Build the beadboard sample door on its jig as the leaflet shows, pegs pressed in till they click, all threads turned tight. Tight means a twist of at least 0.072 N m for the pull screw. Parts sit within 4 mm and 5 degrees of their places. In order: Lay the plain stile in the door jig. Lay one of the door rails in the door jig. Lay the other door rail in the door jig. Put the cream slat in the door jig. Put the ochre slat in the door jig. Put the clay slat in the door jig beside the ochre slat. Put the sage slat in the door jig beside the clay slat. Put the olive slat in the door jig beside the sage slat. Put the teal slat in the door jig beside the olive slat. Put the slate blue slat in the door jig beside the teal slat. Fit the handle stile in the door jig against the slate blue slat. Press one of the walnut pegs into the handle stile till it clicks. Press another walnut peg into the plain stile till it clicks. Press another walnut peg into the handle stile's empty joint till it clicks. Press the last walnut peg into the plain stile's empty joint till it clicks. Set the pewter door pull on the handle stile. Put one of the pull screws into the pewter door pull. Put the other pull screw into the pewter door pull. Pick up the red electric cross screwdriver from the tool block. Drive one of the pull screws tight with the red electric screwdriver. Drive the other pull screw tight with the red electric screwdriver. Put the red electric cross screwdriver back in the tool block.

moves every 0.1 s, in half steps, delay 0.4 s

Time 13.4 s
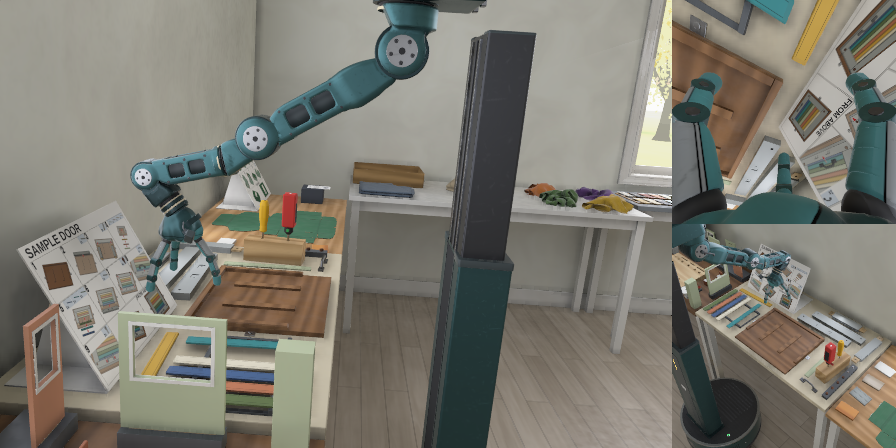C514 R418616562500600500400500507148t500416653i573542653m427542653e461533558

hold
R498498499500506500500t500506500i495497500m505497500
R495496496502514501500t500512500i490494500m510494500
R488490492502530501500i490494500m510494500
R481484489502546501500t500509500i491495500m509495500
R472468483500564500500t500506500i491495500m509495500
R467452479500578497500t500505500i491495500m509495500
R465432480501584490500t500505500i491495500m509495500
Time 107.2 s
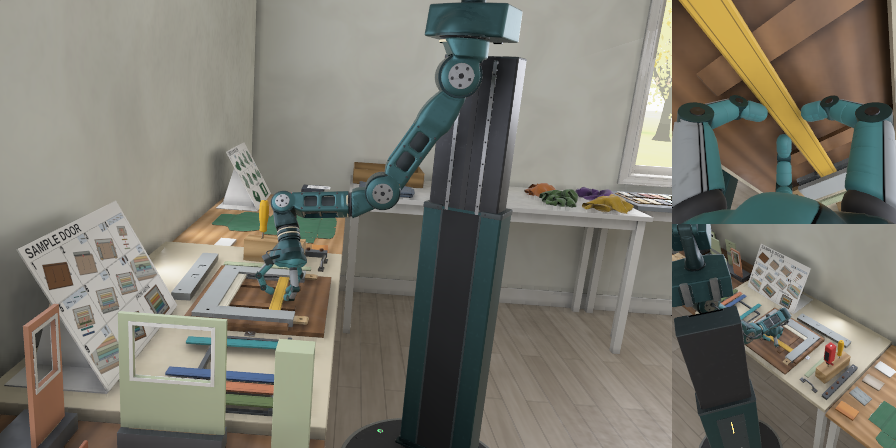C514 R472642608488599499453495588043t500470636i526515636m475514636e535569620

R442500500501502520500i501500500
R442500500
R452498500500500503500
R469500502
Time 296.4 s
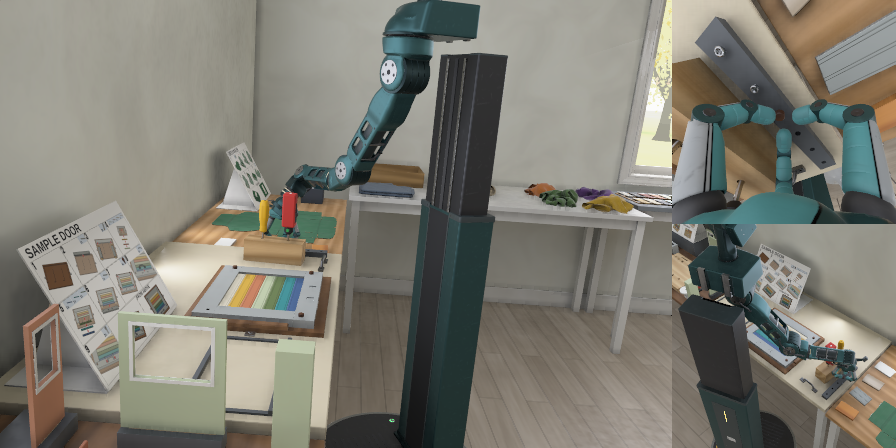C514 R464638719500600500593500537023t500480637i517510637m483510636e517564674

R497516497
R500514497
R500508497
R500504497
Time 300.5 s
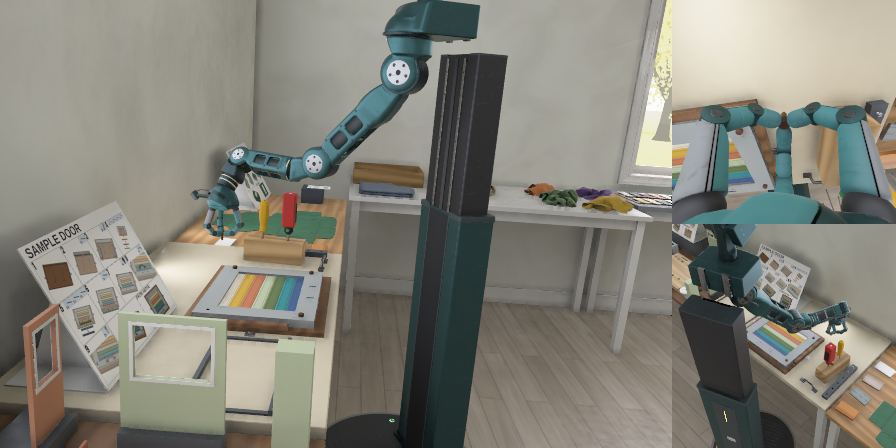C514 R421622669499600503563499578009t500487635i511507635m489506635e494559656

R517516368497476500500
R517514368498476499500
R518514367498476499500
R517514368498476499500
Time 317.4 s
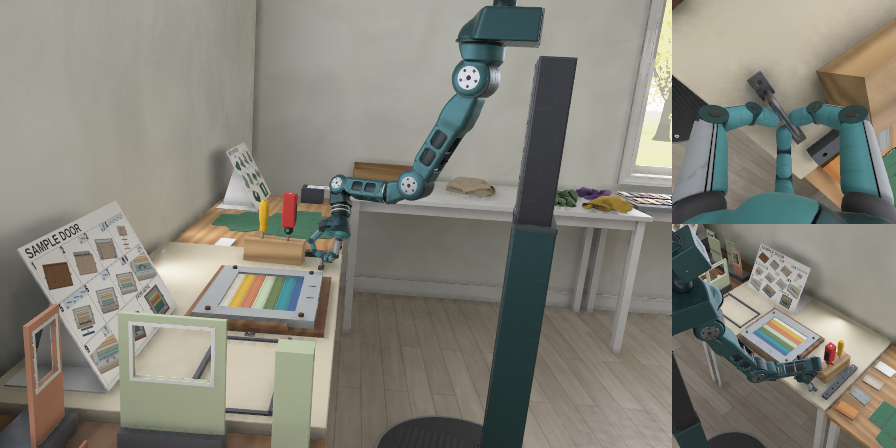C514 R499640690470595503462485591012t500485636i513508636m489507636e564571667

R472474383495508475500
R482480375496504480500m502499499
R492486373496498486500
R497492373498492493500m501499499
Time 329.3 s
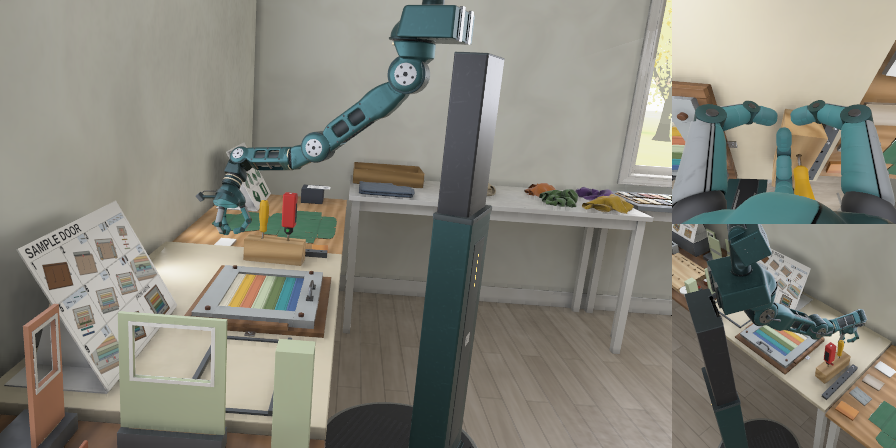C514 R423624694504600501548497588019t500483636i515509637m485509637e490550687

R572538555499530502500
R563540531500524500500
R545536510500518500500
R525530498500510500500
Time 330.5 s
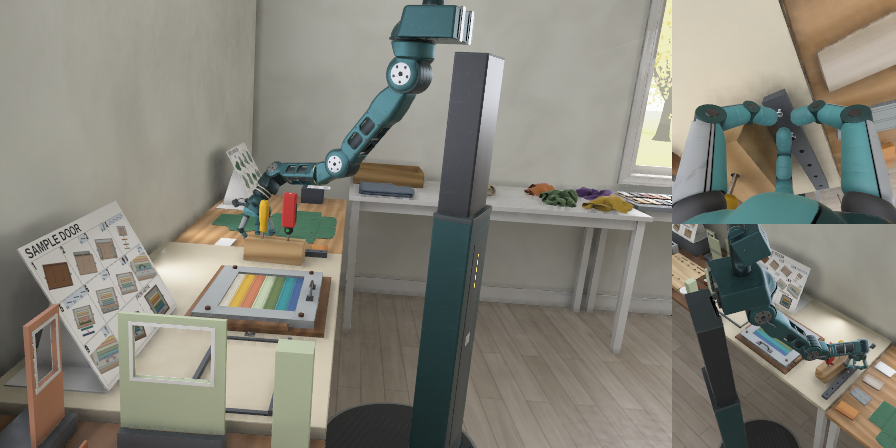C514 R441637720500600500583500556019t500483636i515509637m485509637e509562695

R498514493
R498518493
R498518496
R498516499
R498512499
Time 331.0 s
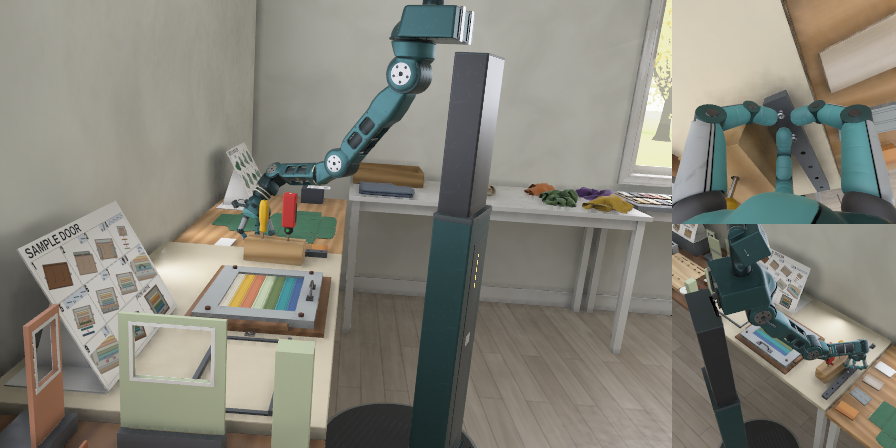C514 R441639719500600500583500556019t500483636i515509637m485509637e509562695

R500508500
hold
hold
hold
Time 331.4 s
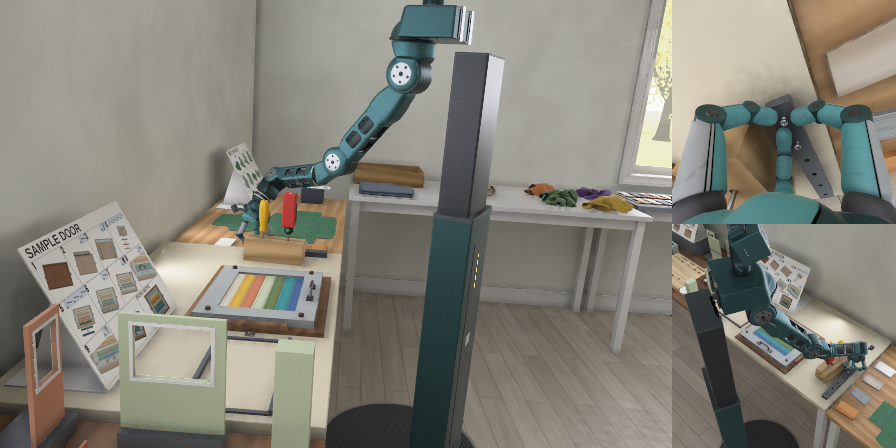C514 R441642719500600500583500556019t500483636i515509637m485509637e507561695

Rt500505500i496498500m504498500
hold
Ri496498500m504498500
R501504498t500504500i496498500m504498500
Rt500504500i496498500m504498500
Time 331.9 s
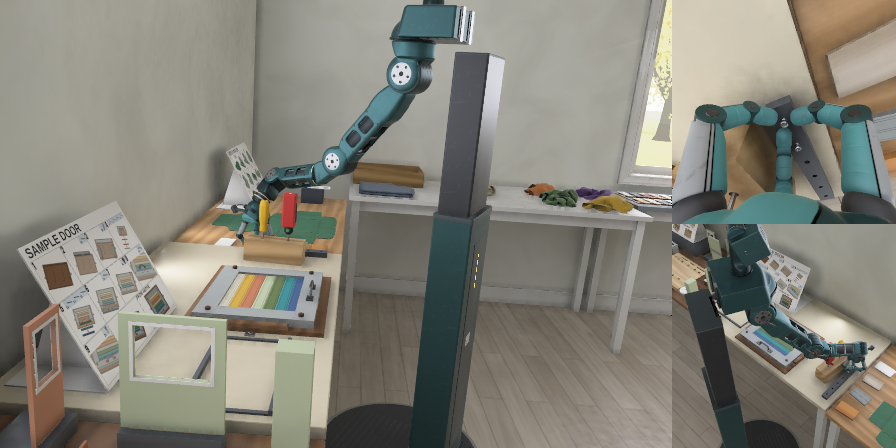C514 R441642719500600500583500556018t500483636i515509636m485509636e507561696

Ri496498501m504498501
Rt500500499i499499499m501500499
Rt500501498i497498497m503498497
Ri496498496
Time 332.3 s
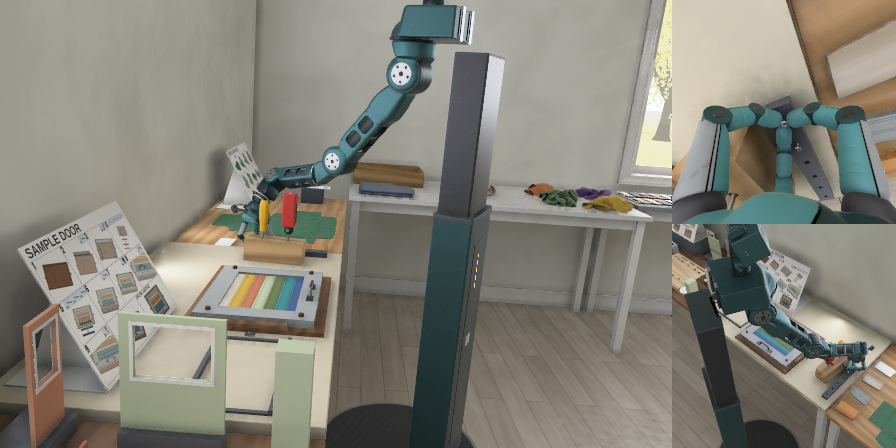C514 R441642719500600500583500556007t500489636i511506636m490506636e507561696

Ri497498498
hold
hold
R501498498
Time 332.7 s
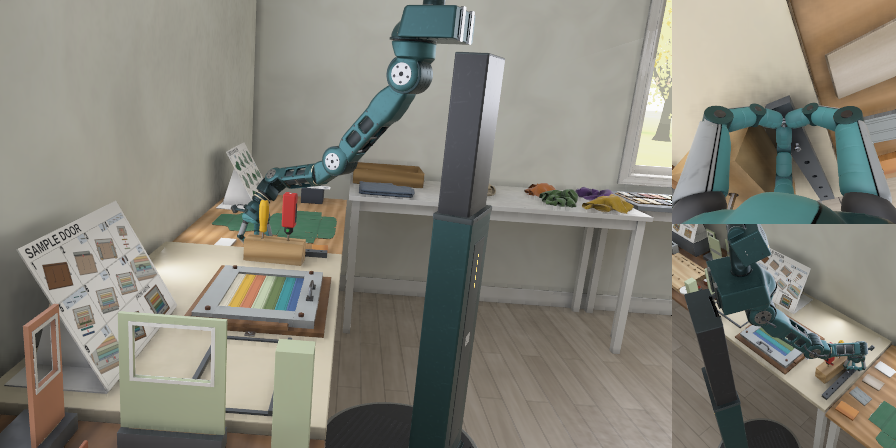C514 R441642719500600500583500556005t500489636i510505636m490506636e507561696

R501492498
R500484503
R498474506
R495466506
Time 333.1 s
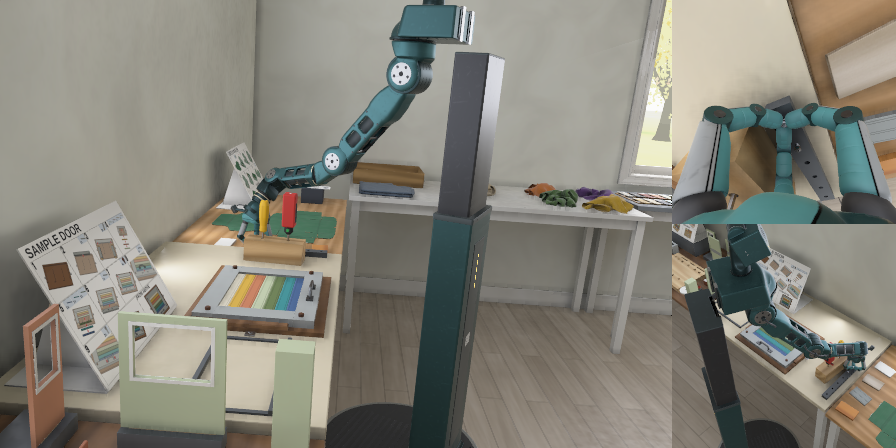C514 R441643719500600500583500556005t500489635i509505635m491505635e507561696

R486460507500496500500
R467458495498490496500
R446456479497484495500
R434458450498478493500
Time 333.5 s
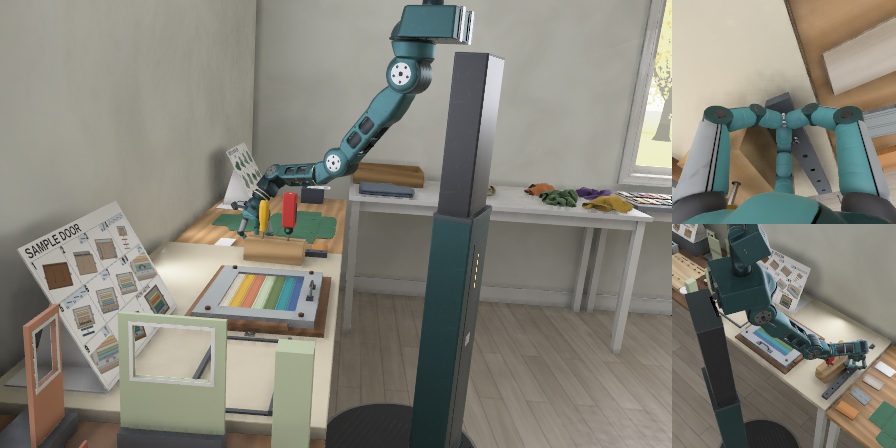C514 R440639719500600500583500556005t500489635i510505636m491505635e508562695

R433462425498474496500
R452472400500472497500
R480482384500474500500
R515490377499476502500
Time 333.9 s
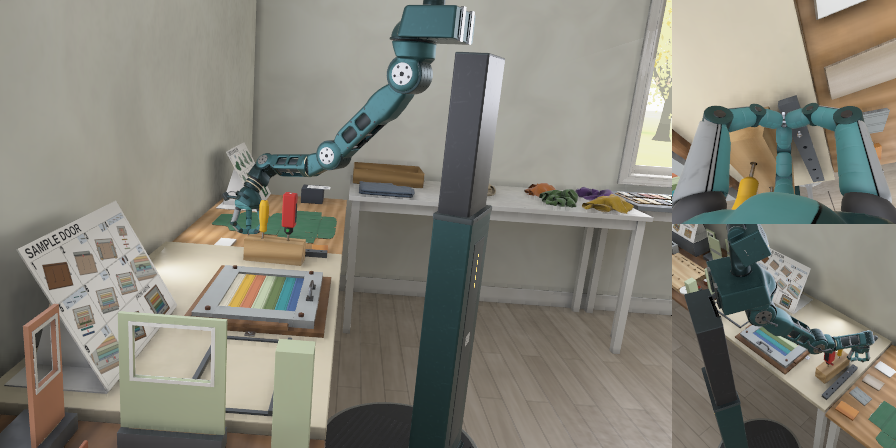C514 R433630717502600499578499563005t500489635i510505636m491505635e502557697

R537494376500478503500
R557500380500478503500
R567502384499478504500
R573504386497478503500
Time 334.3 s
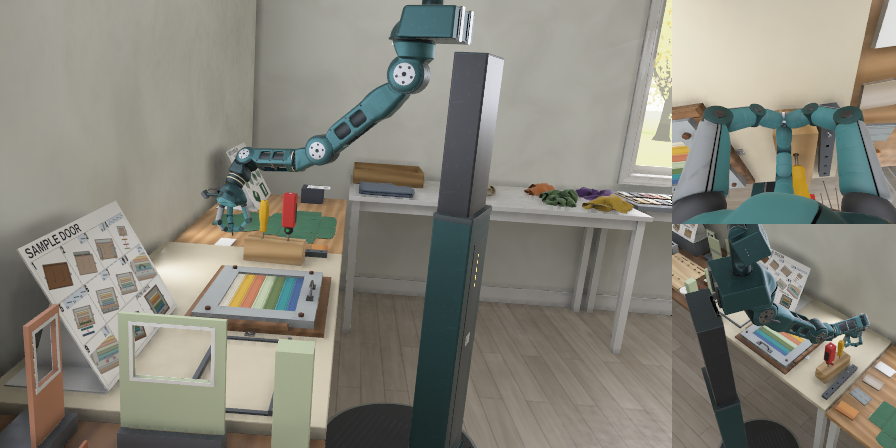C514 R424625696504600499564498576005t500489635i510505636m491505635e494552690

R575504387499480502500
R578504390500480500500
R578504393499480502500
R581504393499480502500
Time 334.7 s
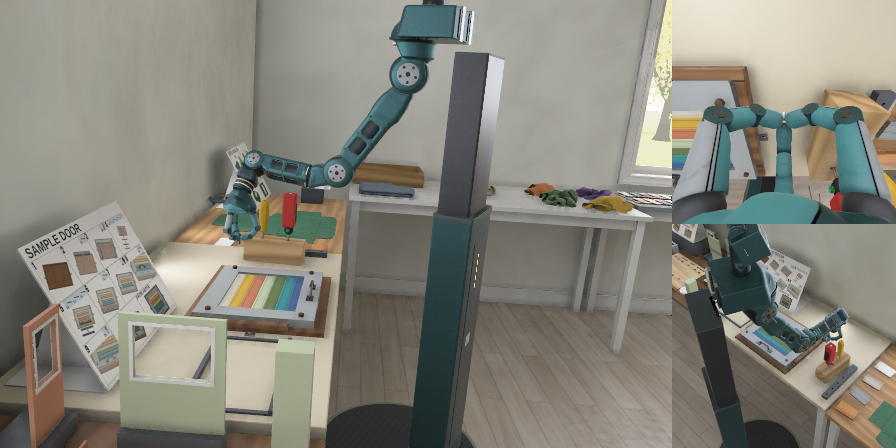C514 R436625671501600500551499586005t500489635i509505636m491505635e507566676

R582504394500480500500
R582504394498480499500
R581506393498480499500
R581506393498478499500
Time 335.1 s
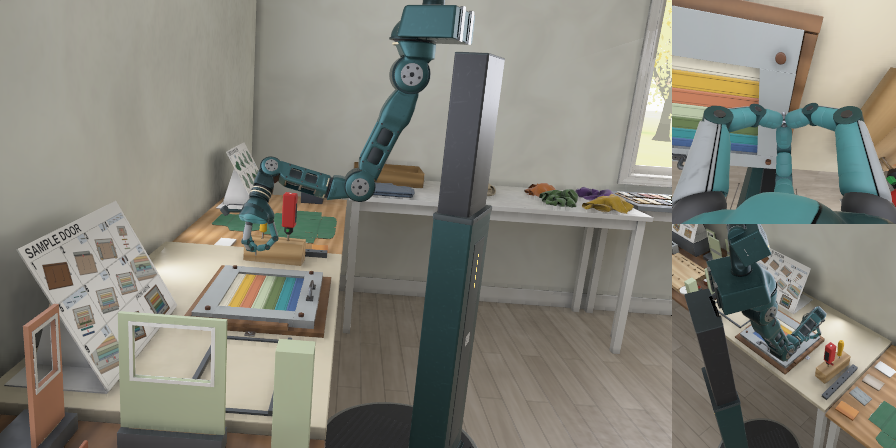C514 R452625648500600500538500592005t500489635i509505636m491505635e522574667

R581506395498478499500
R581504395497480500500
R580506397497482500500i497497497m502498499
R569510412498484499500
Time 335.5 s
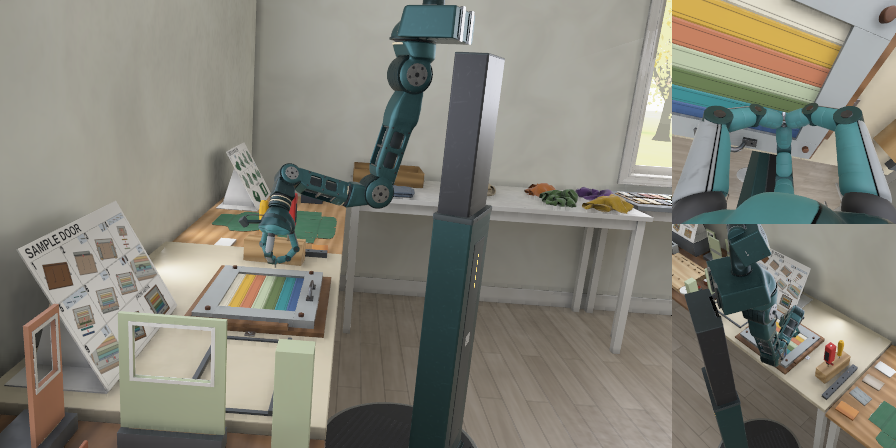C514 R469626625500600501524499597005t500489635i509505636m491505635e534577662

R556516430498486499500
R537520452498490499500
R519524472i498498498m502497498
R508520488500498500500
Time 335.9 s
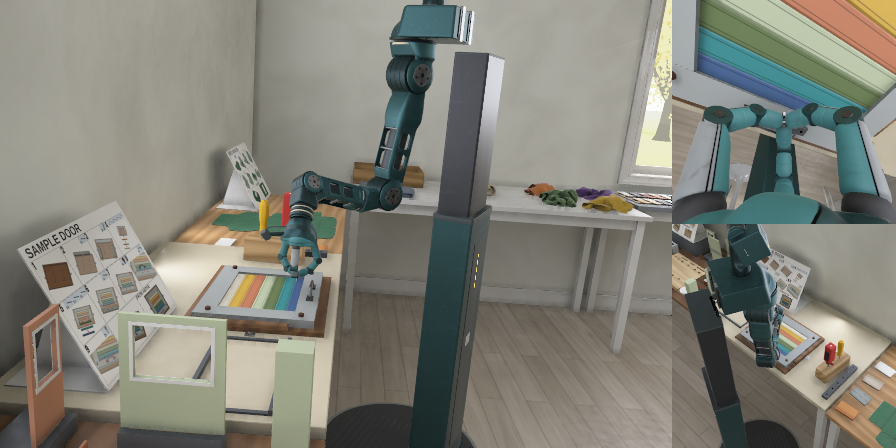C514 R485627603500600501510500599005t500489635i509505635m490506636e540578659

R503514497
R500506500
hold
hold
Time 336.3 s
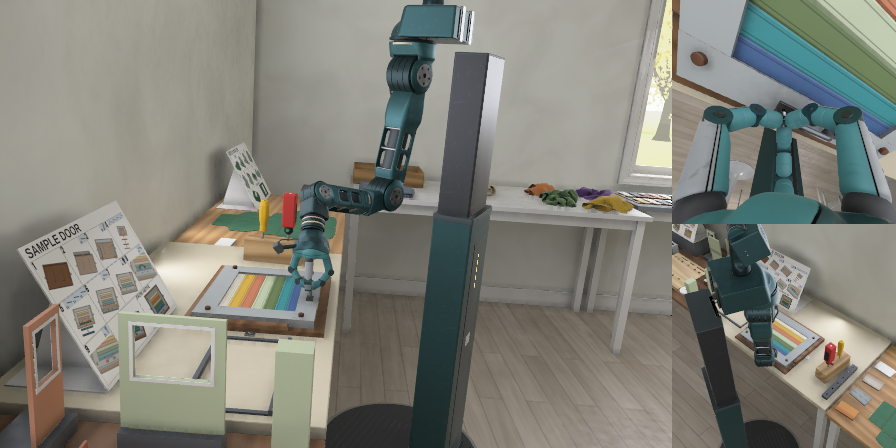C514 R492632594500600501504499600005t500489635i509505635m490506636e541578657

R499502502500500497500i498498499m502497498
R500504503500500494500i498498499m502497498
R500504503500500494500i498498499m502497498
R500506500i498497498m502497498
R500506500i498497498m502497498
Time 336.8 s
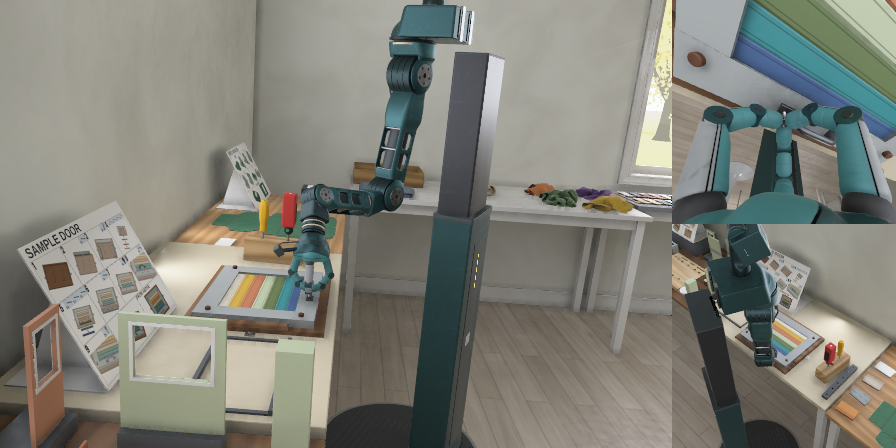C514 R492633594500600501504499600005t500489635i509505635m490506636e541578657

R500506500i498497498m502497498
Ri498497498m502497498
Ri498497498m502497498
Ri498497498m502497498
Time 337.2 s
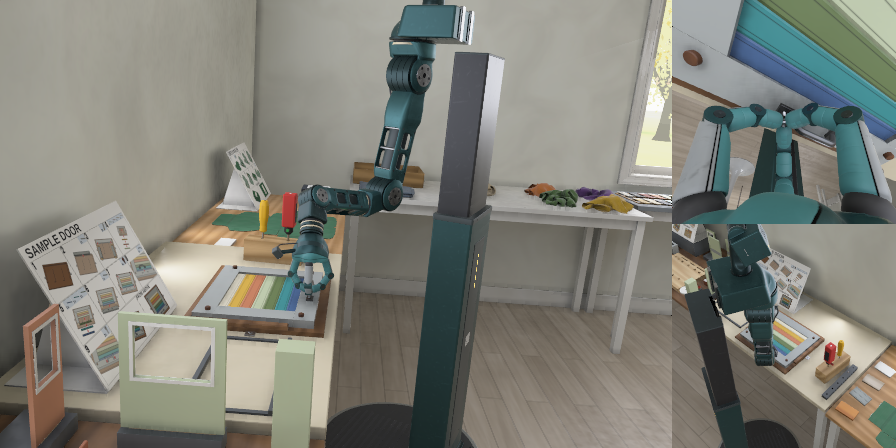C514 R492634595503600501504499600005t500489635i510505635m491505636e540577656

Rt500502499i498497498m502497498
Ri498497498m502497498
R500502500i498497498m502497498
R500506500i498497498m502497498
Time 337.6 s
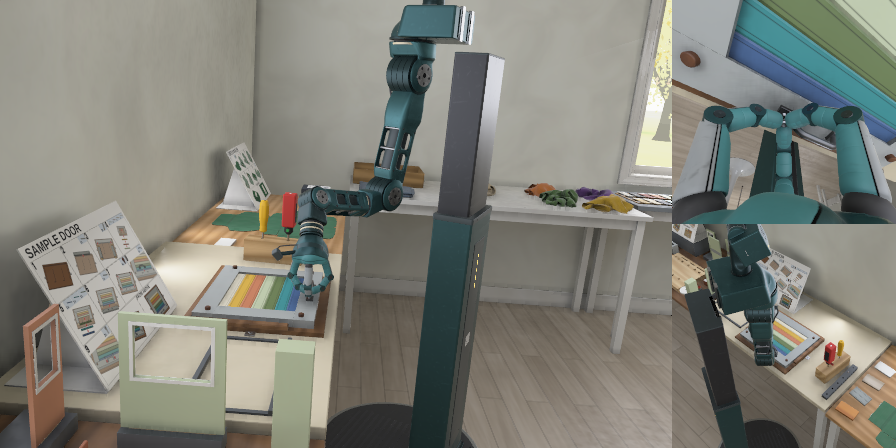C514 R492635595503600501504499600005t500489635i509505635m491505635e540577656

R500508500i498497498m502497498
R500510500i498497498m502497498
R500510500i498497498m502497498
R500508500i499498499m501498499
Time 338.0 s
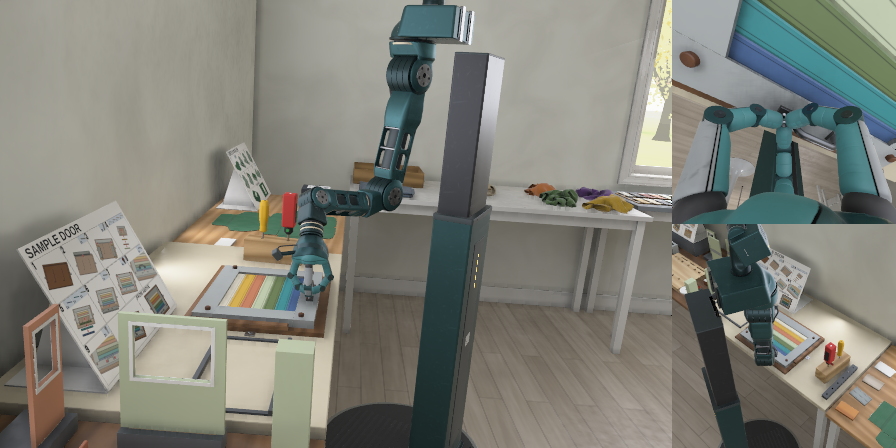C514 R492635595503600501504499600005t500489635i509505635m491505635e540577656

Rt500501500i500499500m501499500
Rt500499500i501500500m500500501
Rt500498500i501501500m499501500
R502502501t500497500i502501500m498501500
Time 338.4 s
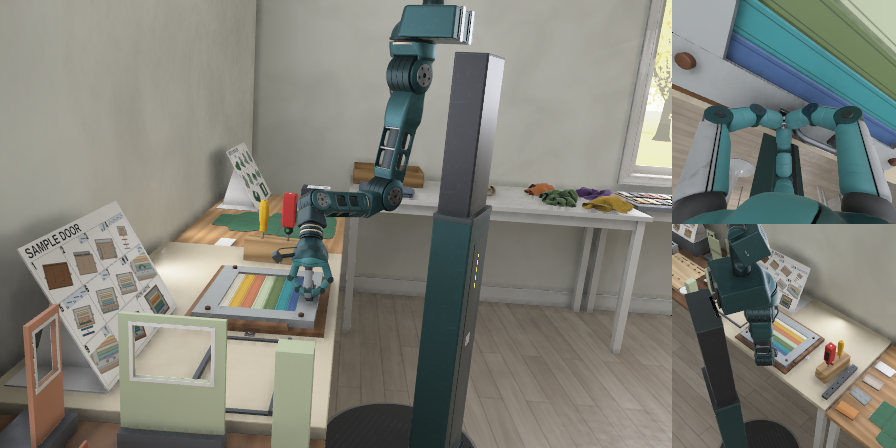C514 R492637595503600500504499600005t500489635i509505635m490506635e540577656

Rt500495500i504502501m496502500
Rt500496501i504502501m496502501
hold
hold
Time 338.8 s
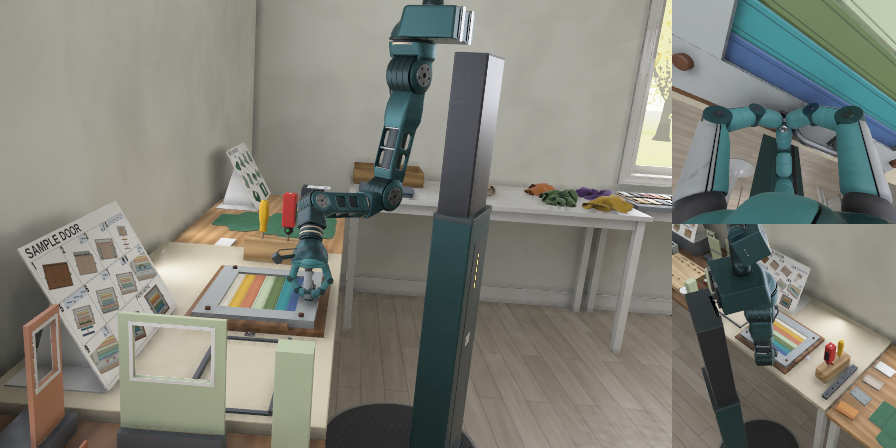C514 R492637595503600501504499600007t500488635i510506635m490506636e540577656

hold
R498494499
R497490500
R497480503
R493472508500502500500
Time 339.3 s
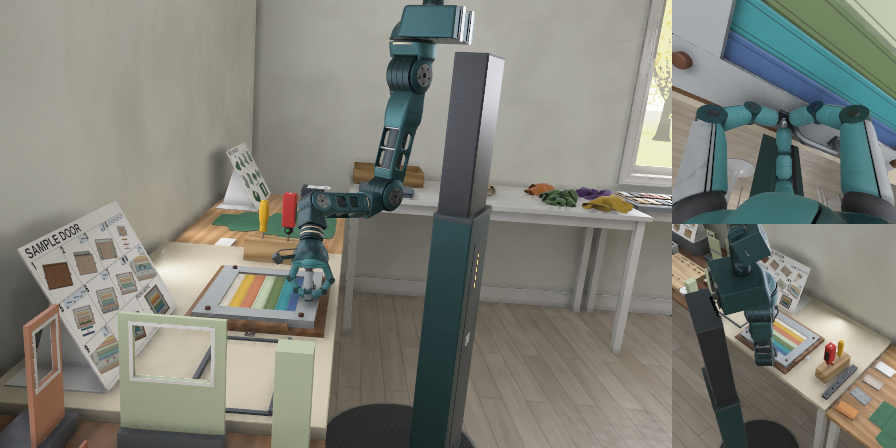C514 R492638595503600501504499600016t500484636i514508636m486508636e540577656

R483468522500506500500
R467470540500512500500
R449478567500518500500
R433484585502522501500t500499500i501501500m499501500
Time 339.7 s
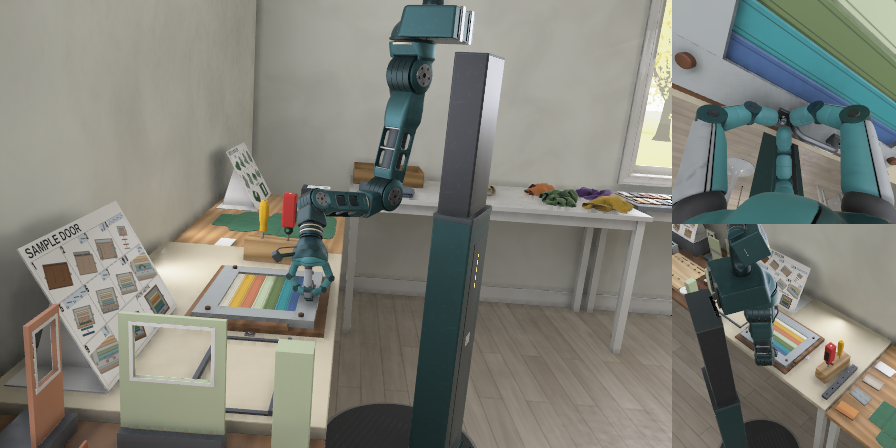C514 R492635595503600500504499600016t500484636i514508636m486508636e540577656

R424490599502524501500
R419492605502526501500
R418496606503528500500t500499500
R416496608503528500500
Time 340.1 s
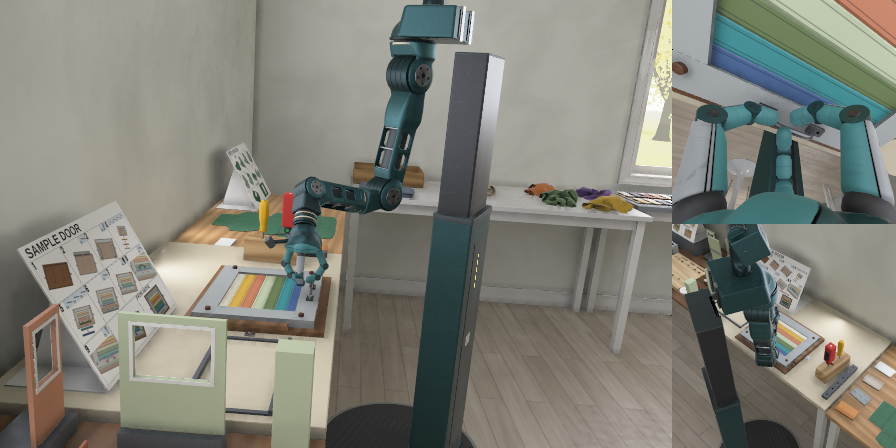C514 R485629603503600500512500599016t500484636i514508636m486508636e539578659

R416496608502526501500
R418494609502526501500
R419494607501528498500
R419494607501528498500
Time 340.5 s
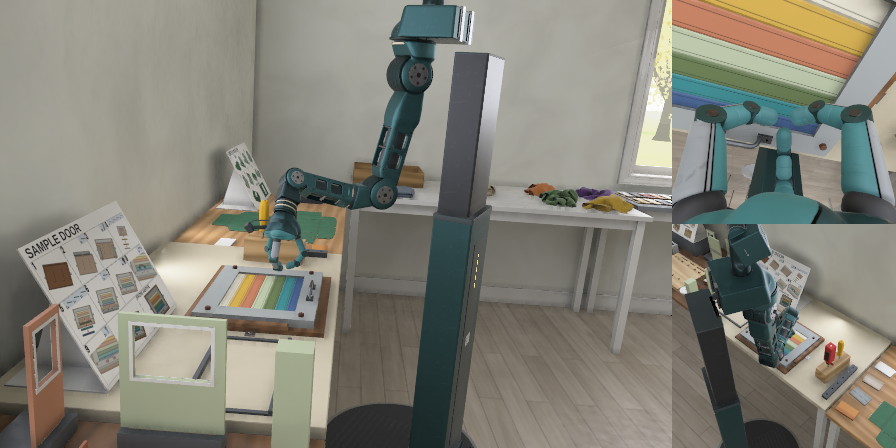C514 R470628624503600500530499595018t500483636i515509636m485509636e536577662

R422496607501528498500
R424496609501526498500
R425496610503526497500
R427496614503526497500
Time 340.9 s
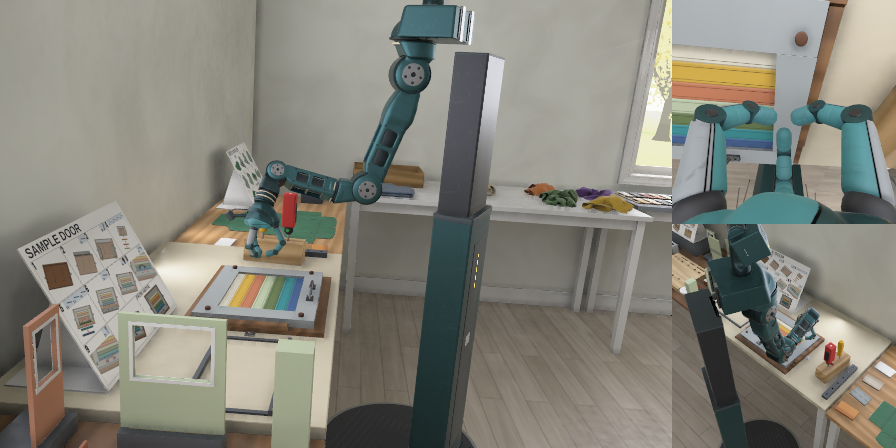C514 R453627647503600499548499588019t500482636i515509636m485509636e525575666

R433496616500526497500
R441496619500526497500
R459500623500526497500
R479504625498524499500
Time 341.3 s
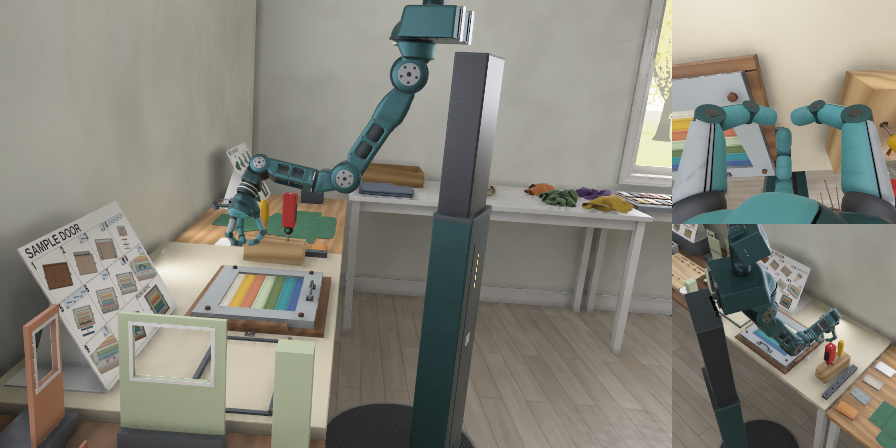C514 R437626670505600499564498577019t500482636i515509636m485509636e510568674

R509510617496524502500
R538516608496522502500
R572524587496520505500
R592526565499520507500
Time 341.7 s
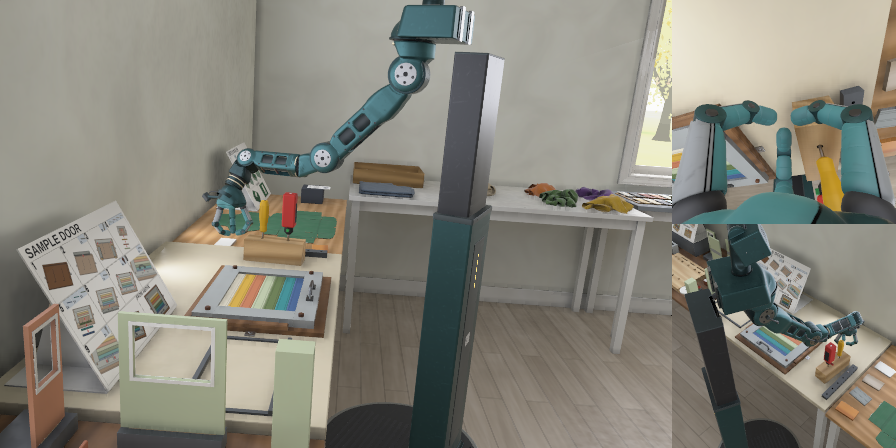C514 R425625695508600497577496563019t500482636i515509636m485509636e496555687

R600532534499518507500
R590532512500514506500
R565530496502510504500
R539526489500506503500
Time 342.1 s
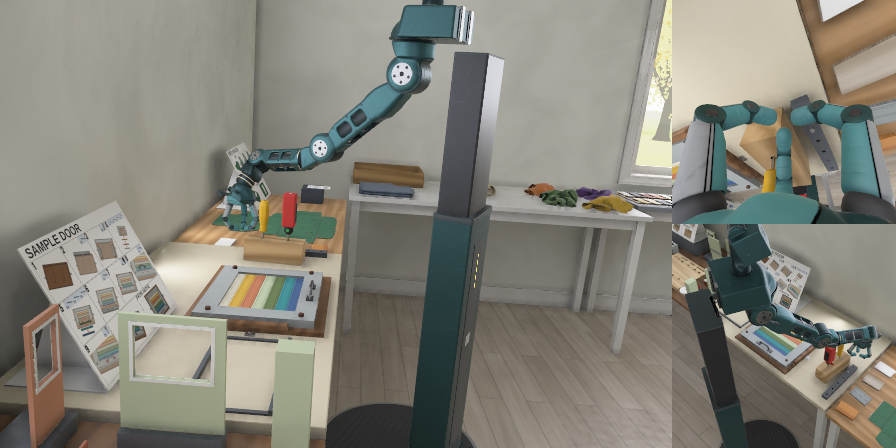C514 R432628717505600492587499550019t500482636i515509636m485509636e499553698

R518520489
R505514491
R500506494
hold
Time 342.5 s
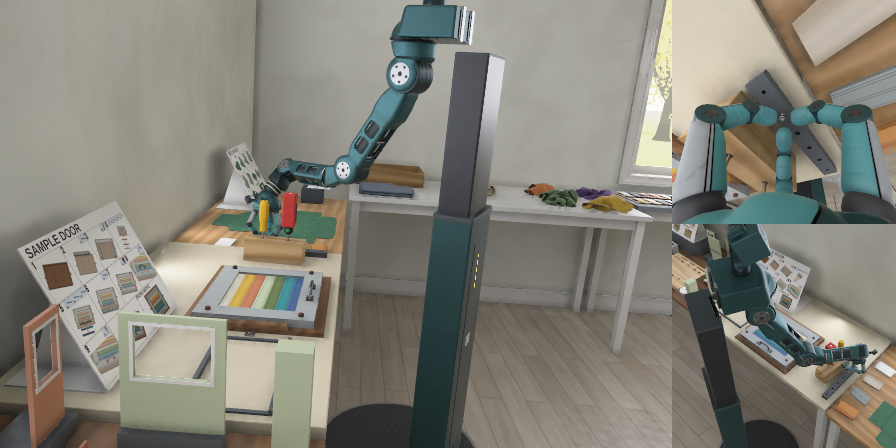C514 R450635722500600492591504540019t500482636i515509636m485509636e518567693

hold
hold
R500506497
R500510497
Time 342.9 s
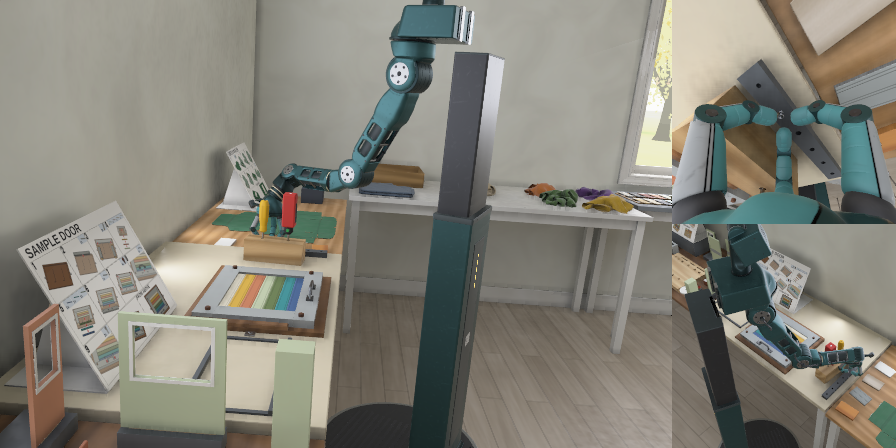C514 R452638720499600492592504539019t500482636i515509636m485509636e520569691

R498516496
R498518496
R500518494
R500514497
R500510497
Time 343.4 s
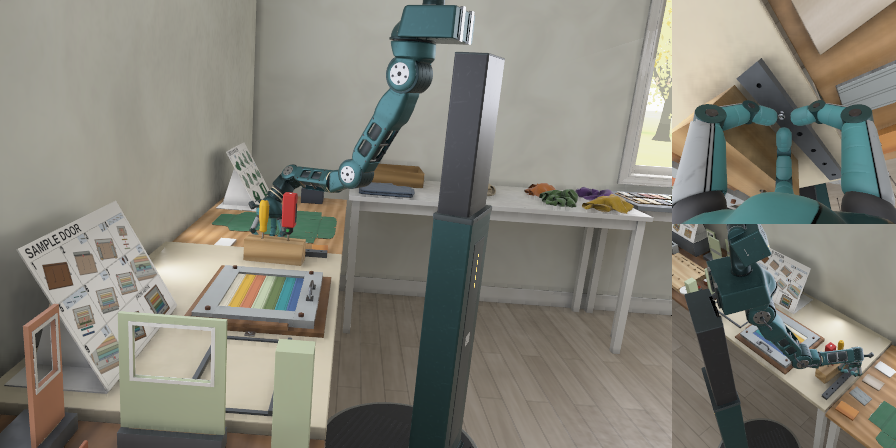C514 R452639719499600492592504539019t500482636i515509636m485509636e520569691

hold
R500504497i501500501
Rt500503500i499499501m502499500
Rt500505500i497498501m504498500
